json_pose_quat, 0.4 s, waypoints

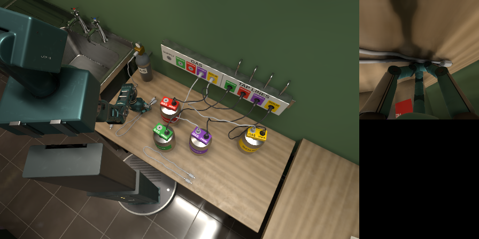R 399 -102 15, 14 -54 -83, 68 -56 47, 0, tips 0 -5 150, 5 3 152, -5 3 152. Base. Camera -261 -323 1293, 41 1 -91, -3 -100 -2
{"arm": {"position": [0.399, -0.102, 0.015], "rotation": [0.287, 0.883, 0.369, -0.043], "gripper": 0.000, "thumb": [0.000, -0.005, 0.150], "index": [0.005, 0.003, 0.152], "middle": [-0.005, 0.003, 0.152]}, "base": [0.000, 0.000, 0.000]}

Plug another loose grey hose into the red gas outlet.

{"arm": {"position": [0.399, -0.097, 0.042], "rotation": [0.284, 0.884, 0.370, -0.043], "gripper": 0.067, "thumb": [0.000, 0.032, 0.116], "index": [-0.040, -0.023, 0.091], "middle": [0.040, -0.023, 0.090]}}
